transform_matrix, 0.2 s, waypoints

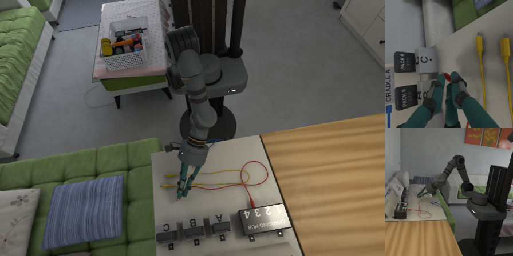R 609 -199 812, 63 -42 -65, -76 -52 -40, 14. Base. Camera 790 -115 1582, -50 0 -86, 15 99 -9
matrix: 0.175 -0.756 0.631 0.609 -0.743 -0.522 -0.419 -0.199 0.646 -0.396 -0.653 0.812; gripper: 0.014
base: 0.000 0.000 0.000

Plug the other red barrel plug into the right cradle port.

matrix: 0.395 -0.610 0.687 0.616 -0.666 -0.705 -0.243 -0.220 0.633 -0.362 -0.685 0.812; gripper: 0.000
